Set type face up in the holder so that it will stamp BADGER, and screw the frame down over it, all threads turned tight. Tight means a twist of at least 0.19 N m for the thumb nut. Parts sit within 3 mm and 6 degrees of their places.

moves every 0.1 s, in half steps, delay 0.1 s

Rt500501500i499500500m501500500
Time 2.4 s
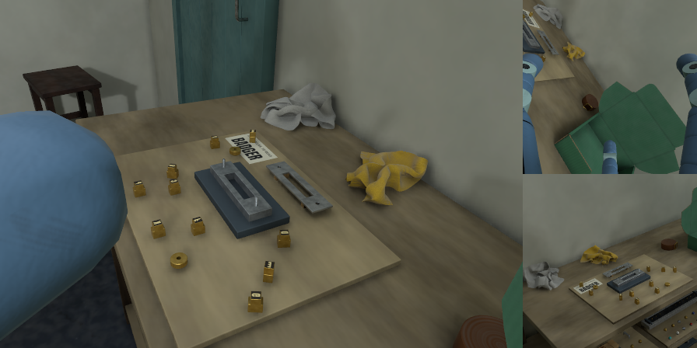C532 R489525263553506585582471451142t500418647i571541647m429541647e436446250

R499504512497496508500t500512500i490494500m510494500
R499510531495490521500
R497520558489486541500t500511500i491495500m509495500
R491534581480482559500t500507499i491495499m509495499
R486548592468484575500t500506500i491495500m509495500
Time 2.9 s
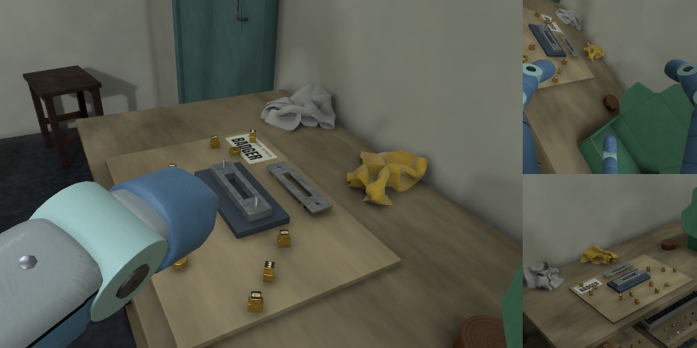C532 R488530275539527588592493462120t500432647i559534647m441534647e433443260

R481558589457494585500t500505500i491495500m509495500
R484560574449508579500t500506500i490494500m510494500
R491558557444522566500t500507500i490494500m510494500
R504552544444536551500t500508500i490494500m510494500
R518544538448544535500t500508500i496498500m504498500
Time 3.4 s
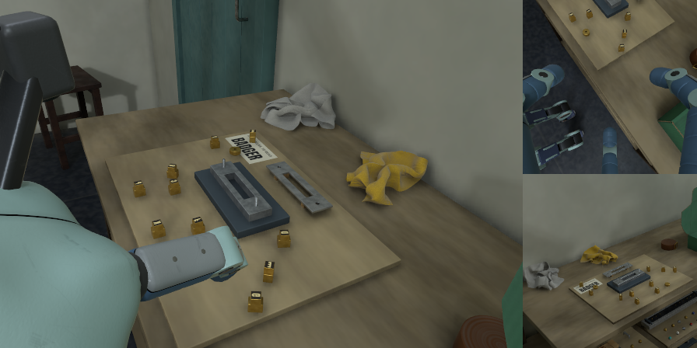C532 R483548293510579560577532445091t500442647i544526647m456526647e419438278

R532538541455550520500t500508500i496498500m504498500
R542534548465554505500t500508500i496498500m504498500
R547532566477554494500t500508500
R550530587487554487500t500502500i493496499m507496499
R540528597501546484500t500510499i484491497m516491497
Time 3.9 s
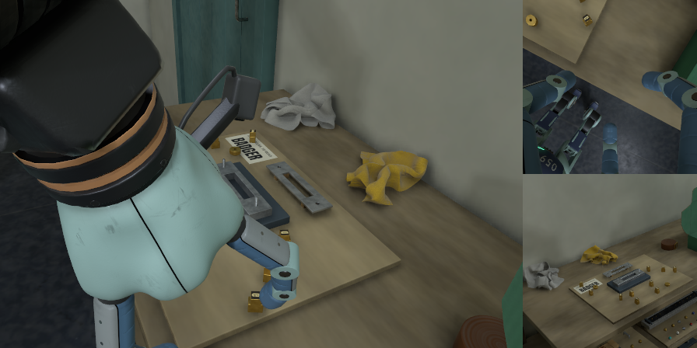C532 R495558308526593525539514409075t500453647i539523647m461522647e419438280

R526528604513538485500t500504499i495497499m505497499
R516528598516530487500t500501500i504502501m496502501
R507520572513520492500
R498510542509510497500i507504501m493504501
R494506530506506499500
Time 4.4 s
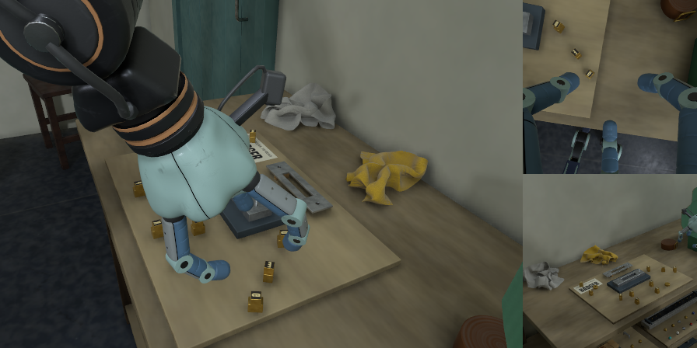C532 R499564329540588526518520404072t500455647i538522647m462522647e427440286

R495506528506504499500
R498506528506504499500
R498506521
R498502511502502501500
hold
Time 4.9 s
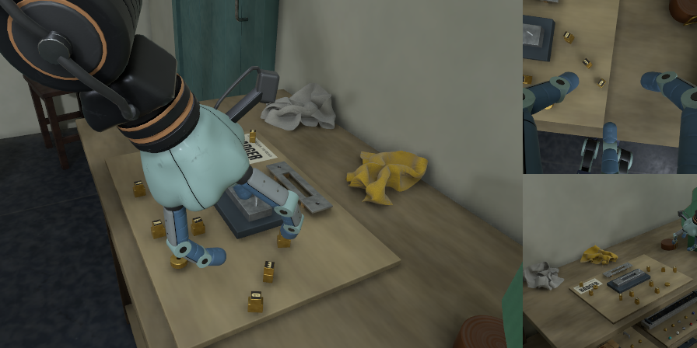C532 R498565335542586528515524404074t500455647i539523647m461523647e429441288

hold
hold
R503488481497496501500
R505474457494490501500
R503456435490484500500
R502444422488480499500
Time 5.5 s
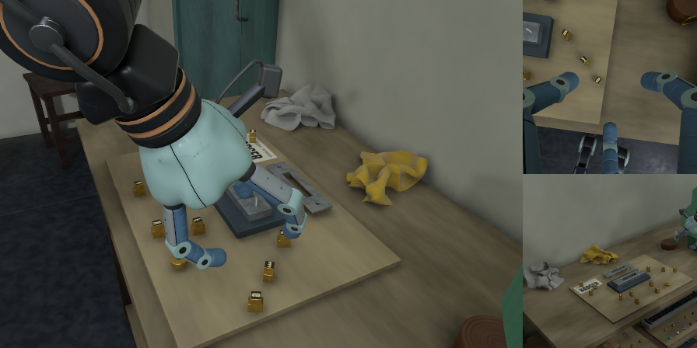C532 R499561329540587528520521404074t500455647i539523647m461523647e423439284

R497440418489478498500
R493448428492480497500
R499484470496494499500
R507524519499510502500
R511552563504522501500
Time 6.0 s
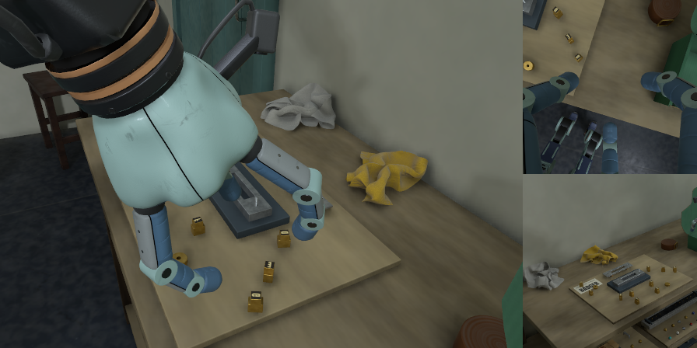C532 R498551315538588528532515407074t500455647i539523647m461523647e415437280

R506558584510524500500
R498542567510516500500
R497520537508508498500
R496508524506504499500
R495508521504502501500
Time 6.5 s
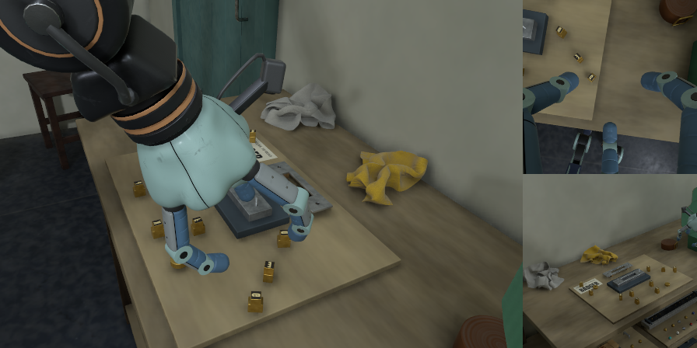C532 R499562329542587527518521404074t500455647i539523647m461523647e426440286

R497508522504502501500
R498508525506504499500
R495508521
R497510519503504499500
R497510522504502501500
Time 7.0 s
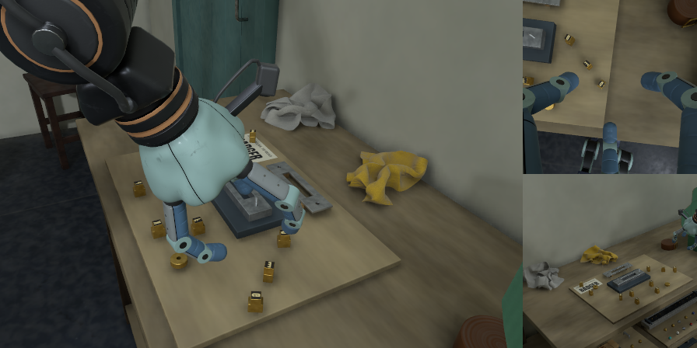C532 R498564335543586529515525404074t500455647i539523647m461523647e429441288

R497508522506502499500
R491512530508504498500
R484520549513506502500
R482524558515506503500
R486518546512504501500
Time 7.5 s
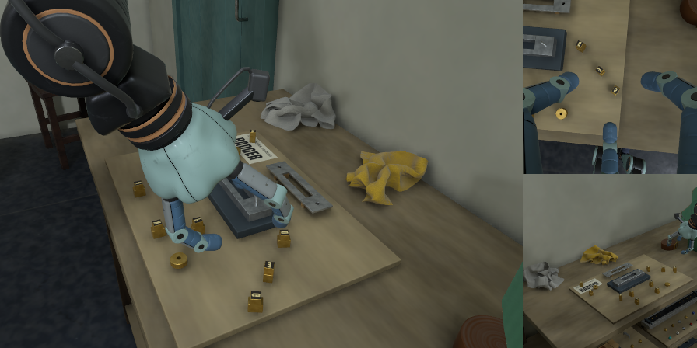C532 R496568344544584533511532406074t500455647i539523647m461523647e433444294

R490510529507502500500
R494504513504500501500
hold
hold
hold
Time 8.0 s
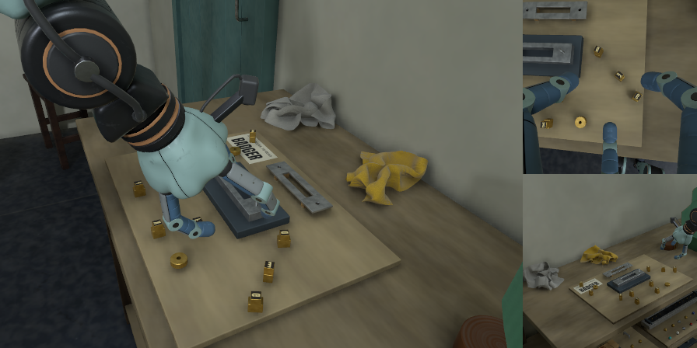C532 R494570350544582537509536407074t500455647i539523647m461523647e434445296

B500502500
B501506500
B502512500
B502517500
B502522500
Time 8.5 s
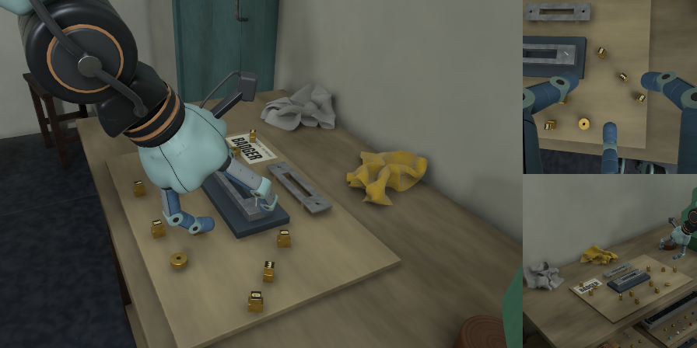C532 R494570354544582537509536407074t500455647i539523647m461523647e433445300

B503527500
B504530500
B504533500
B504535500
B505536500
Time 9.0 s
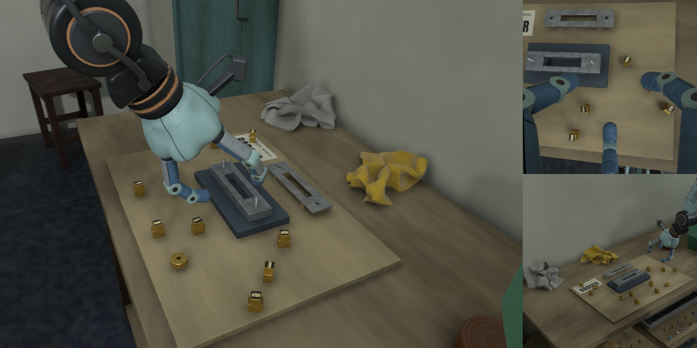C532 R490570371544582537509536407074t500455647i539523647m461523647e430445317

B505536500
B505536499
B504535499
B504533500
B504530500
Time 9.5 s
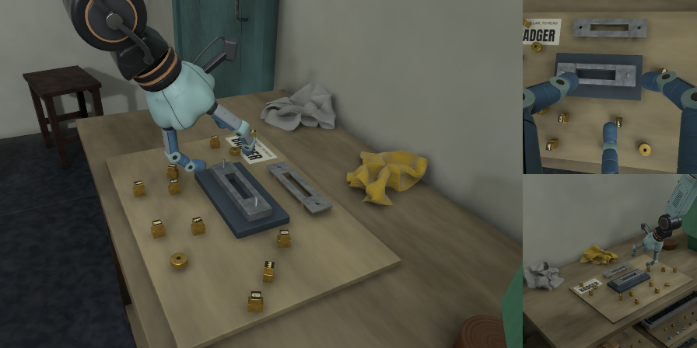C532 R486570390544582536509536407074t500455647i539523647m461523647e426445336

B503527500
B502523500
B502519500
B502513500
B501508500
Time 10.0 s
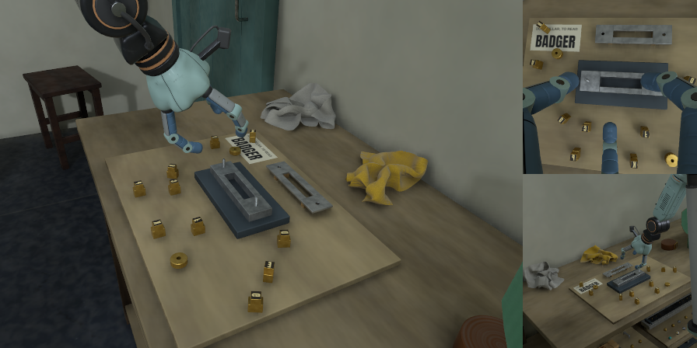C532 R484570401544582536509536407074t500455647i539523647m461523647e424445347

hold
hold
hold
hold
hold
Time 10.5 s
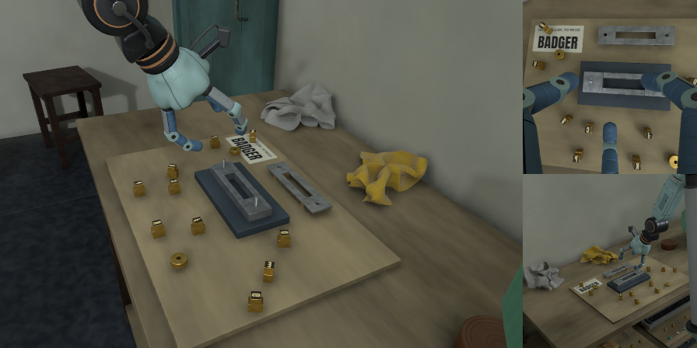C532 R484570402544582536509536407074t500455647i539523647m461523647e424445348

hold
hold
R510504521499498504500t500507500i494496500m506496500
R522508546499496509500t500512500i490494500m510494500
R533512576499496516500t500512500i490494500m511494500
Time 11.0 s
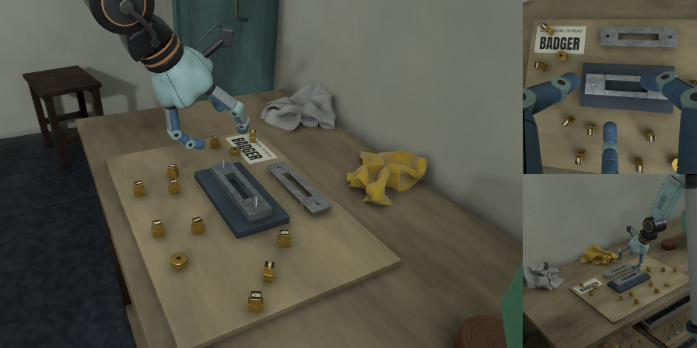C532 R486571406541584537509536407064t500460647i535520647m465520647e426446350

R540514595495494521500t500512500i489494500m511494500
R542518606493494522500t500512500i489494500m511494500
R540518609490494522500t500507498i492495497m508495497
R533518604490494522500t500504500i496498500m504498500
R529520599488496521500t500506498i492495497m508495497
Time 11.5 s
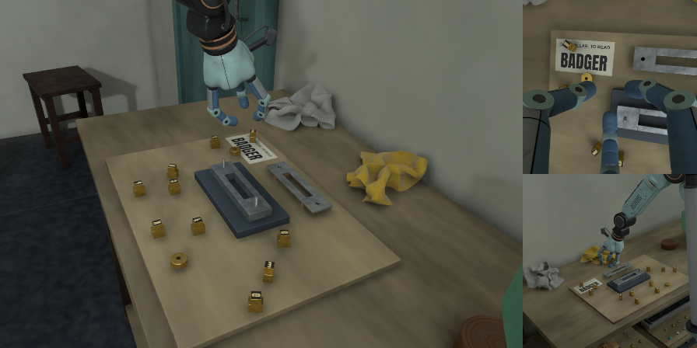C532 R496576434521593531507530405033t500475646i521512645m479512645e439460367

R523520591485498519500t500513495i484491493m516491493
R519520583484498516500t500502499i497498499m503498499
R513522574483500515500t500496502i504503503m495503503
R505524564481502514500i509505505m491505505
R499528555479504510500
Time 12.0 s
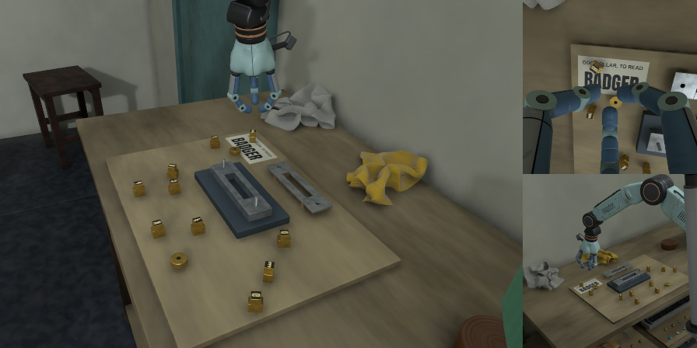C532 R499583455505599514504514401027t500478646i518511646m482511646e447483385

R495534547478504507500
R492544533482504505500
R492546519488504504500
R496530507
hold
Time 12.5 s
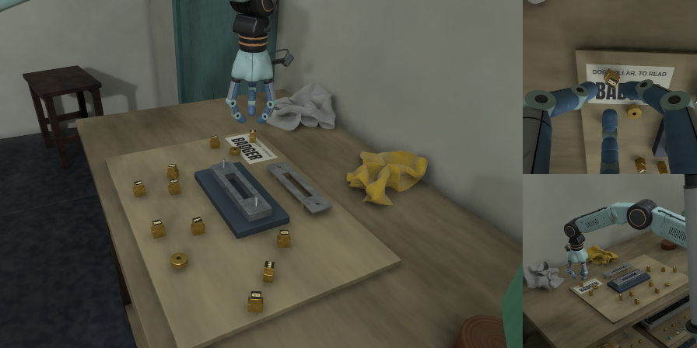C532 R497593462500600500501500400031t500476647i520512647m480511647e448503396

R500500500
hold
R500502500500502500500
R500502500500516500500
R500506500500530500500
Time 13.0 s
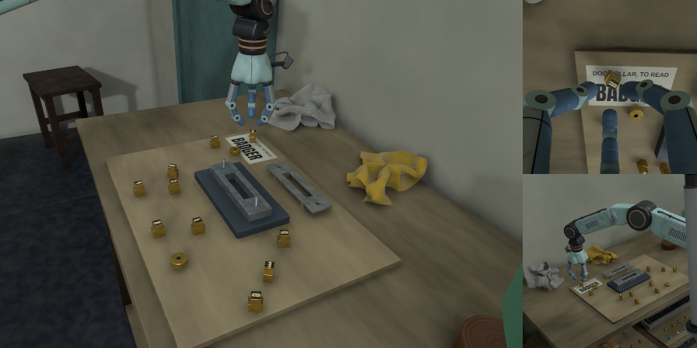C532 R497593462500600500496500400031t500476647i520512647m480511647e448503396

R499510497502546501500
R499512497502556501500
R498510499500550500500
R500508500500534500500
R500504500500518500500
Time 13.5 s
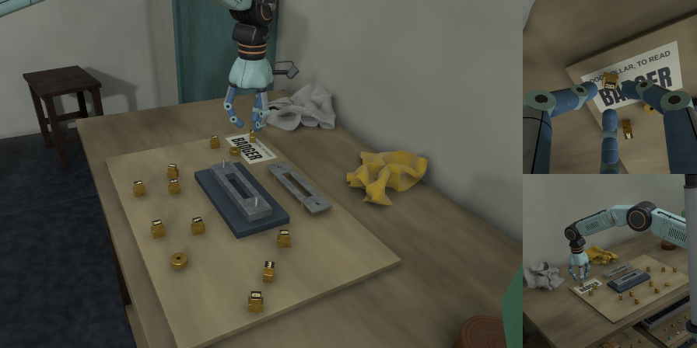C532 R497596462500600500455500410031t500476647i520512647m480511647e448504396

R500500500500506500500
R500500500
hold
R502502501
R504512501
R507524500
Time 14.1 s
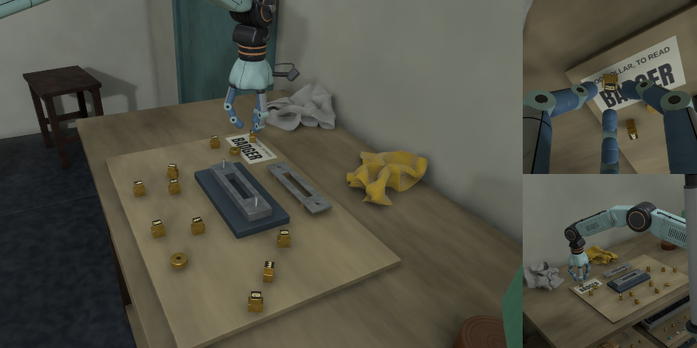C532 R497597462500600500453500412031t500476647i520512647m480511647e449505396

R506528499
R503526499
hold
R500504500
hold
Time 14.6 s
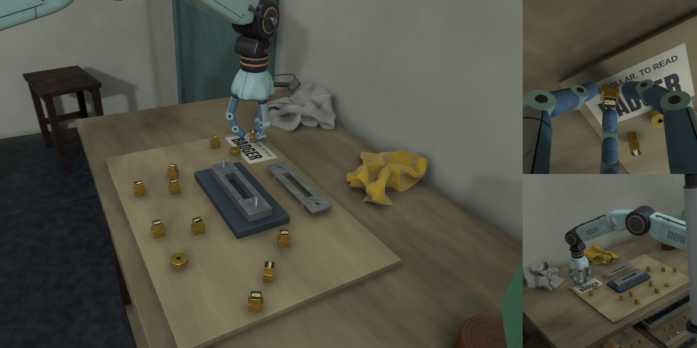C532 R498602462500600500453500412031t500476647i520512647m480511647e449508397

hold
Rt500505500i495497500m505497500
hold
Rt500505500
Rt500505500i495497500m505497500
Rt500501499i498499499m502499499
Rt500504498i494496497m505497497
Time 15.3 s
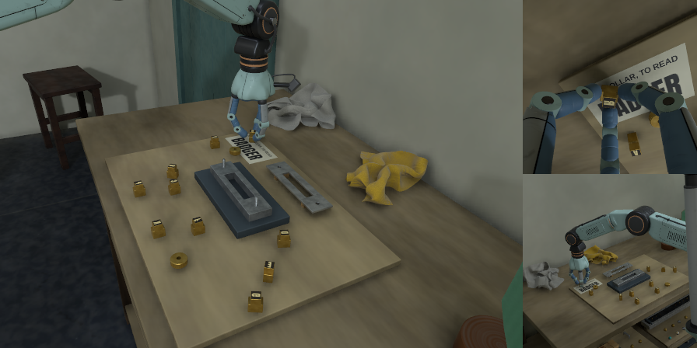C532 R498602462500600500453500412019t500482647i515509647m486508647e449508397

Rt500507496i490494494m508495495
Rt500505498i493495496m505497497
R500496500t500503499i496497498m504498498
R500480500
R500456500
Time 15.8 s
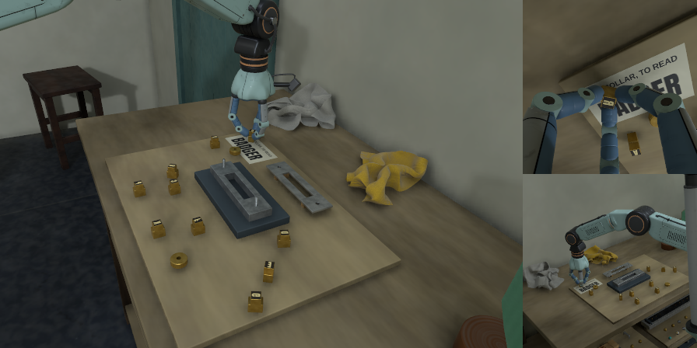C532 R498601461500600500453500412014t500484646i513508645m488506645e449507396

R498434499500498500500t500504498i495496497m505498497
R498424492500490500500t500505498i494496497m506498497
R494442467499460502500i493496497
R490468440499430502500t500506498i492495496m507497497
R488486424498412499500t500507497i491494495m508496496
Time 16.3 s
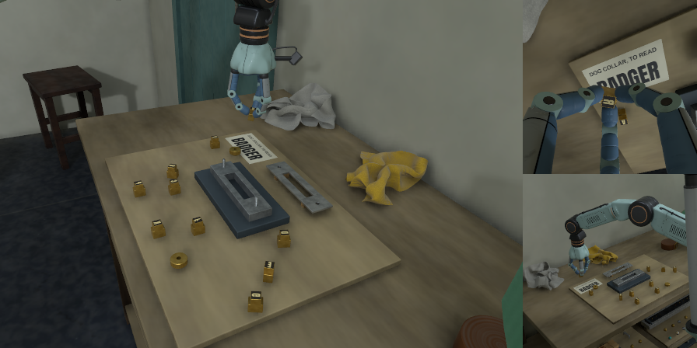C532 R497586457500600500473500404013t500484645i513507646m489506644e448491390

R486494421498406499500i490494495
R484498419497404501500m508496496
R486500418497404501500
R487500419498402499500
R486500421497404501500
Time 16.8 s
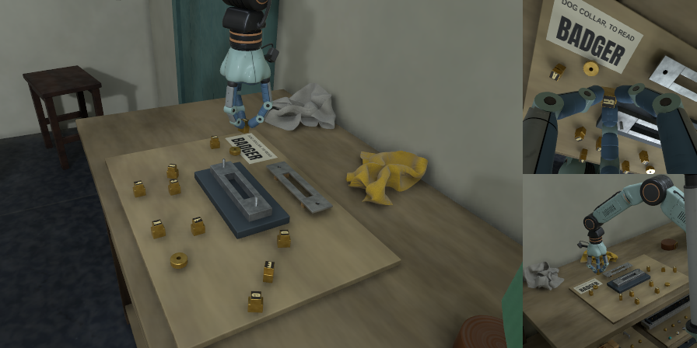C532 R494585435500600500557500418012t500485645i513507646m490506644e446474378

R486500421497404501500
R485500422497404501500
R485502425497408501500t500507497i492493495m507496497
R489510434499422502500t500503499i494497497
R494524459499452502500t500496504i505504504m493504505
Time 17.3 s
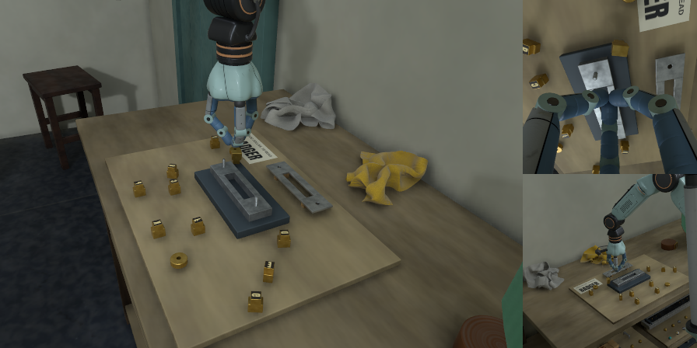C532 R490585414500600500600500491000t500490643i507503643m494502642e444464368

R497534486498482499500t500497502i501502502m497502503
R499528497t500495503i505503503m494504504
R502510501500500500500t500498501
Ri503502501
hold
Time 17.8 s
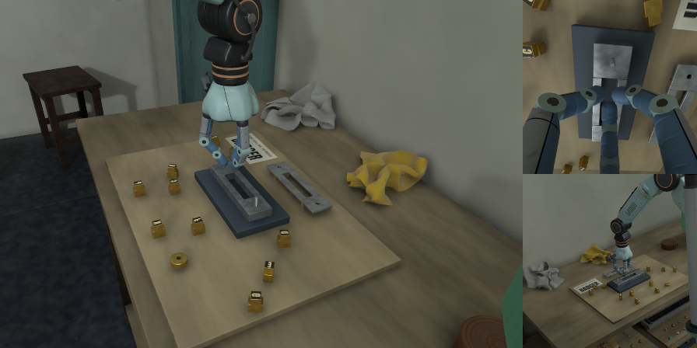C532 R490591410500600500600500506011t500486647i511506646m489506646e445466368

R499500502m499501500
R499494504t500490500i509505500m490506500
R501480513t500486500i512507500m488507500
R499476533t500488500
R497488565
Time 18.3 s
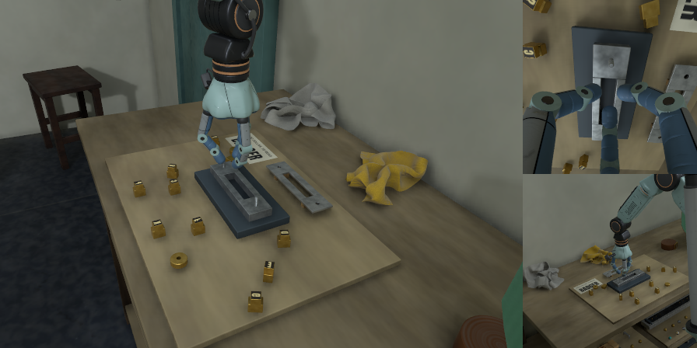C532 R490588412500600500600500505031t500476647i520511646m480511647e444465369

R497500587m497502500
R496504592
R496510577
R497520544
R498522518
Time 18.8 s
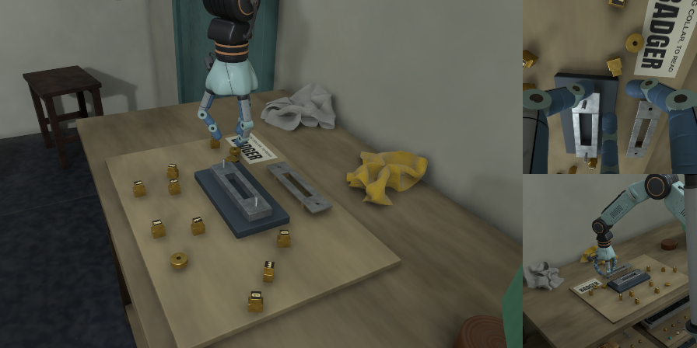C532 R488589433500600499600500505040t500472647i524514646m476514647e445475380

hold
hold
hold
R502504501502520501500t500505500i496498500m505497500
R501508503502544501500
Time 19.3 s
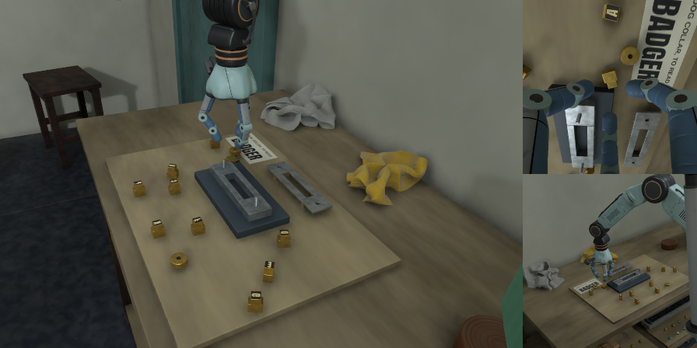C532 R488591434500600500600500504040t500472647i524514646m476514647e445476381

R499512504502568501500i496498500
R498514503500582500500t500503499i497498499m504498499
R498514503500590500500t500501500i499499500m501500500
R499514504503588499500
R499512504503572499500
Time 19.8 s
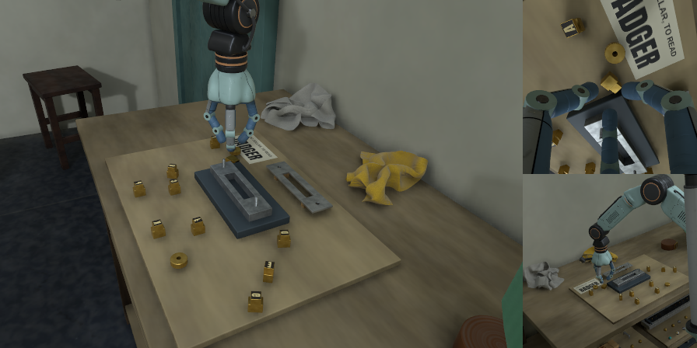C532 R488594435500600500578500438029t500478646i520511646m481511646e446478382

R499508502500550500500m499500500
R499504502500526500500
hold
hold
R500500500500500500500
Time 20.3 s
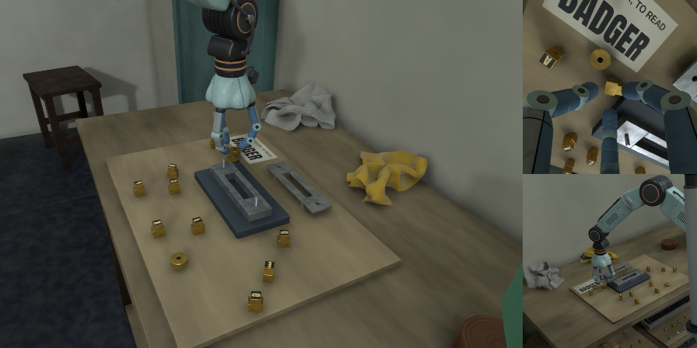C532 R488596436500600500555500416029t500478647i520511646m480511647e446479383

R500502500500502500500t500497500i502501500m497502500
R500514500500510500500
R500526500500516500500t500497500
R502530501500512500500
R500526500
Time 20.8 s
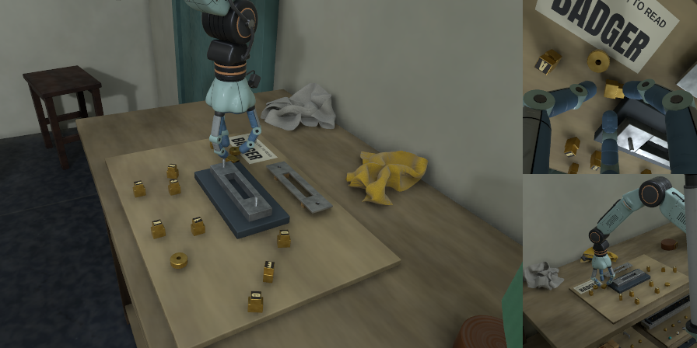C532 R488600436500600500548500412035t500475647i521512646m478513647e447481384

R500522500500502500500
R500520500
R500512500
hold
hold
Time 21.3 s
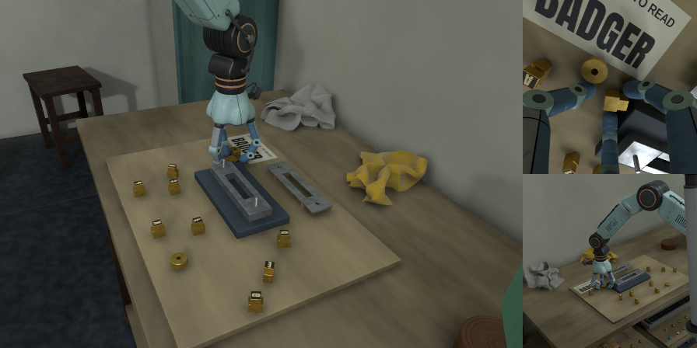C532 R488604436500600500547500412035t500474647i522512646m477513646e448484385

Rt500511500i491495500m510494500
Rt500505498i495497498m505497498
Rt500510496i488493495m512493495
Rt500513494i483490491m517490491
Rt500512496i485492493
Rt500509497
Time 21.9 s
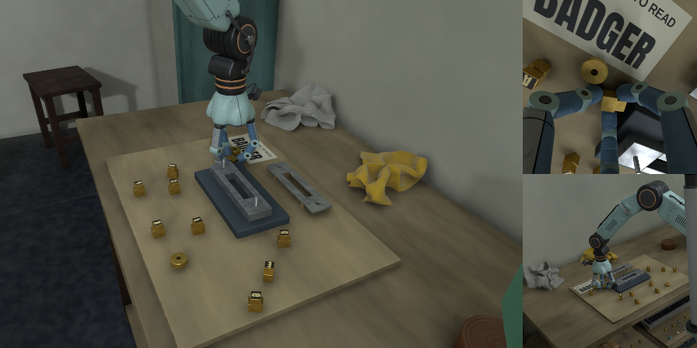C532 R488605436500600500547500412017t500485644i514507644m484507644e448484385

R500486500t500506497i489494494m512495495
R500462500t500504498i491495496m509497496
R497446501500482500500
R491444499500452500500i491496496
R485458497498426499500
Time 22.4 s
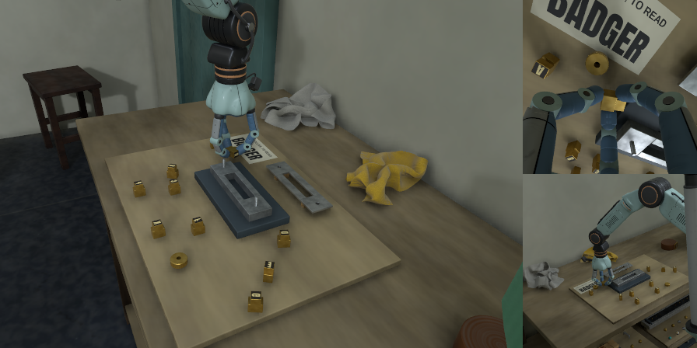C532 R487596436500600500555500417017t500484645i515507645m484508645e445478382

R482480498498408499500t500506497i489495494m511496495
R479496498497400501500t500507497i487494493m513495494
R479500498497398501500t500509496i486493492m514494493
R481502497497394501500
R481500497500398500500t500508496m514495493
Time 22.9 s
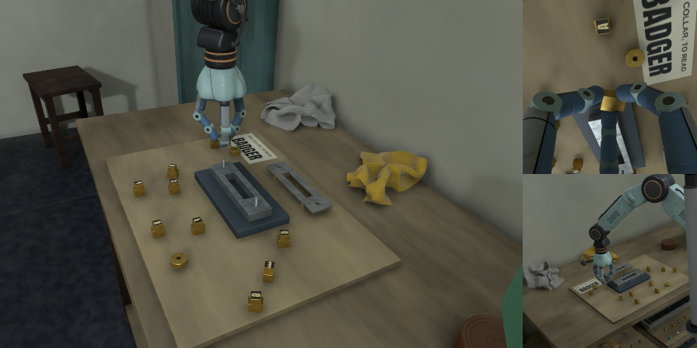C532 R482592435500600500600500491016t500485645i514507645m485508645e442474381

R481500497500396500500
R481500497498396499500
R479500498497398501500
R479500498497398501500
R481500497500396500500
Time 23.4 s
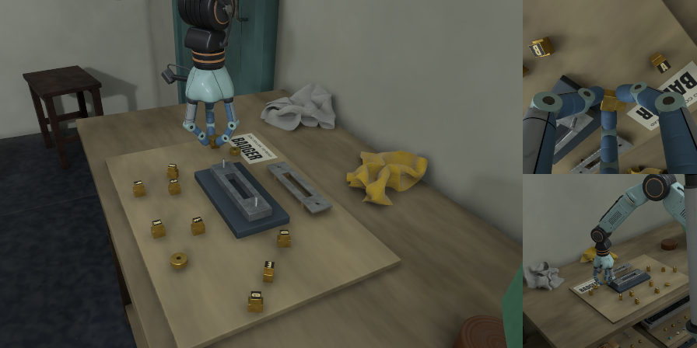C532 R477592434500600500564500577016t500485644i515508645m485508645e440471381

R481500497500396500500
R481498497498398499500
R481500497498398499500
R479500498498396499500
R478500497498394499500
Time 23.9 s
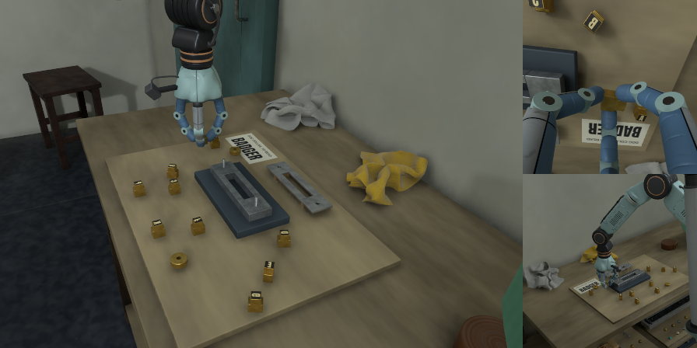C532 R471592433500600500472500596016t500485644i515508645m485508645e438469380

R482508498498402499500
R485522497499414502500
R489536498499440502500
R496544499500474500500
R497538501t500506498i488495494m512497495
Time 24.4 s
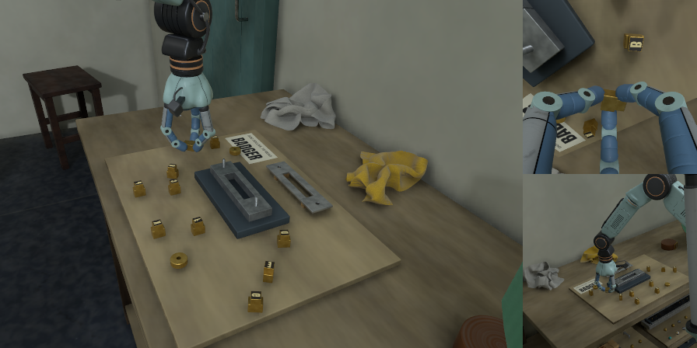C532 R467598432500600500415500553016t500485644i514508645m485508645e438472383

R500518500t500504498i490496495m510498496
hold
hold
hold
R500504500
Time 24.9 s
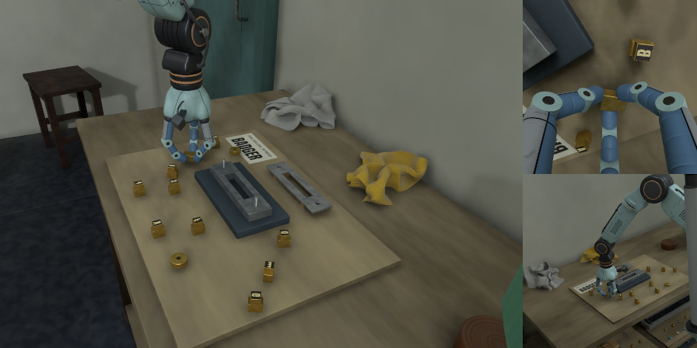C532 R467602432500600500415500552017t500485645i515508645m485508645e439473384

R500510500
R500512500
R500512500
hold
hold
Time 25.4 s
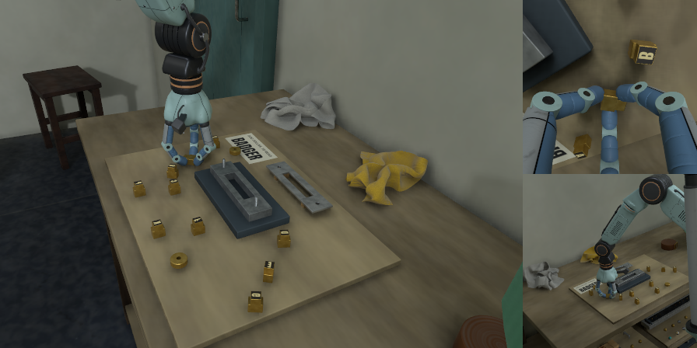C532 R467604432500600500415500552017t500485645i515508645m485508645e440475385

hold
Rt500503499i492497497m508498497
Rt500501500i497499499m503499499
Rt500499500i501501500m499501500
Rt500497500i503502500m497502500
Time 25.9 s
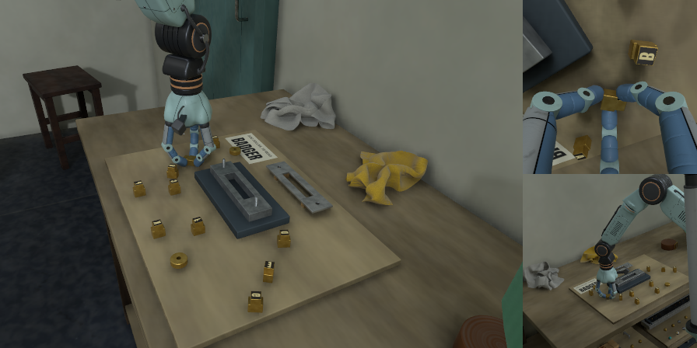C532 R467604432500600500415500552019t500484645i516508645m484509645e440475385

Rt500495500i504503500m496503500
Rt500492501i506504501m494504501
Rt500493501m496503501
Rt500495501i504503501m497502501
Ri504503501
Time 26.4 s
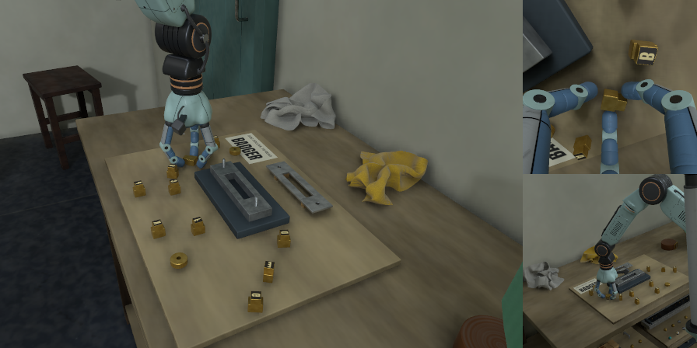C532 R467604432500600500415500552033t500475646i521512646m479512646e440475385

hold
Rt500499501i504503502m498501501
hold
R500498500m498502501
R500486500t500499500i504502501
R500470500501498498500i503502501m500501500
R498462499i499500500
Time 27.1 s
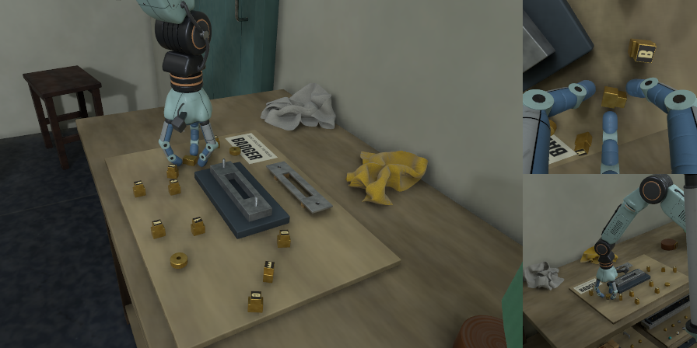C532 R468601432500600500414500552039t500474647i525515647m477514647e439472383

R498464499i498499500m500499500
R500480500i498498499
hold
hold
R500500500
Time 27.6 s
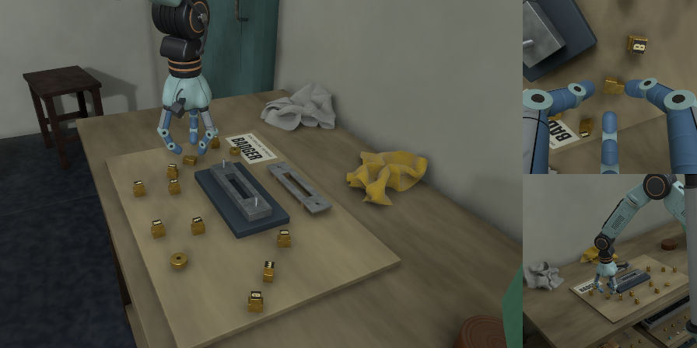C532 R467596432501600501414500551037t500473647i523513647m477513647e437470381

R498500499499500497500t500502500i499500500m501500500
R492498502495496487500t500504499i495497498m506497498
R485496504490490472500t500503500i497498500m504498500
R477496509484484456500t500504499i494497498m507496498
R470496509479480445500t500501501i499500501m500500501
